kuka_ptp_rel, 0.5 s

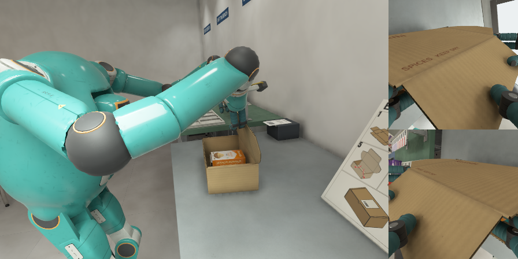R joints 66 52 -34 88 -68 72 -62, 527 -82 1047, 2 81 -58, 20 -57 -79, 78, tips 0 -48 146, 12 48 147, -12 47 147. L joints 62 44 -21 86 -76 82 -60, 525 84 1049, 0 -82 -57, -21 -56 80, 78, tips 0 48 145, 12 -48 146, -12 -47 147. Torso joints 473. Base. Camera 425 -733 1197, -2 96 -29, 100 -1 -9

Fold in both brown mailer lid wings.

R: PTP_REL {A1 -3.11, A2 -0.73, A3 0.89, A4 2.04, A5 -1.97, A6 -0.85, A7 -12.35}
R: GRIP(78.1)
L: PTP_REL {A1 -2.97, A2 -0.54, A3 0.41, A4 2.12, A5 -1.30, A6 -0.71, A7 -13.00}
L: GRIP(77.4)
